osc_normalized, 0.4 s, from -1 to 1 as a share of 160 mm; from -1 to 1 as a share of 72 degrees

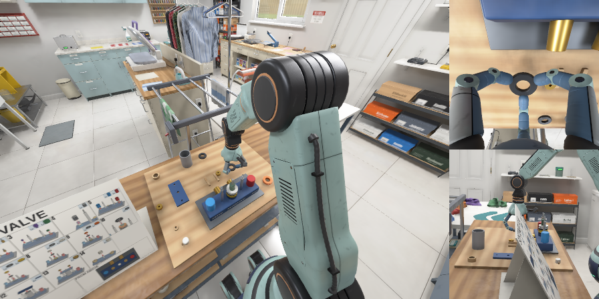R 420 -118 54, 0 0 -100, 51 86 0, 38, tips 0 -29 132, 23 13 131, -23 13 131. Base. Camera 43 165 634, 60 -39 -70, -55 -84 0

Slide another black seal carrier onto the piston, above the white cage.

[-0.295, 0.204, 0.416, 0.000, 0.000, 0.000, 0.67, 0.000, 0.000, 0.000, 0.000, 0.000, 0.000, 0.000, 0.000, 0.000, 0.000, 0.000, 0.000]
